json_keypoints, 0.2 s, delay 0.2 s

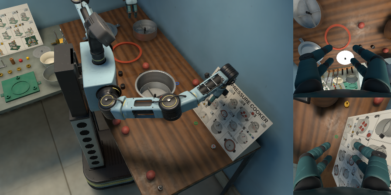R 584 -210 232, -11 17 -98, 85 53 0, 53, tips 19 -34 131, 19 35 131, -19 34 131, -19 -34 131. L 290 444 350, 0 0 -100, 0 -100 0, 45, tips 19 32 130, 19 -30 130, -19 -30 130, -19 30 130. Base. Camera 86 -952 1282, 13 61 -78, 98 -21 0
{"right": {"points": [596.6, -230.3, 349.1, 552.8, -228.6, 231.7, 614.6, -190.5, 231.6], "thumb": [18.6, -34.2, 131.2], "index": [18.6, 34.5, 131.1], "middle": [-18.6, 34.0, 131.5], "ring": [-18.6, -34.3, 131.2]}, "left": {"points": [290.5, 444.5, 469.7, 290.2, 411.8, 349.8, 290.2, 476.8, 349.7], "thumb": [18.6, 31.6, 130.3], "index": [18.6, -29.6, 130.3], "middle": [-18.6, -29.6, 130.3], "ring": [-18.6, 29.6, 130.3]}, "base": [0.0, 0.0, 0.000]}

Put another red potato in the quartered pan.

{"right": {"points": [596.7, -230.5, 348.9, 552.8, -228.8, 231.5, 614.7, -190.6, 231.4], "index": [18.6, 35.0, 131.3], "middle": [-18.6, 34.2, 131.5], "ring": [-18.6, -34.2, 131.2]}, "left": {"points": [289.3, 443.5, 470.2, 289.2, 405.3, 350.2, 289.2, 481.5, 350.1], "thumb": [18.6, 36.3, 131.3], "index": [18.6, -36.4, 131.4], "middle": [-18.6, -36.4, 131.4], "ring": [-18.6, 36.4, 131.3]}, "base": [-0.1, 0.0, 0.000]}
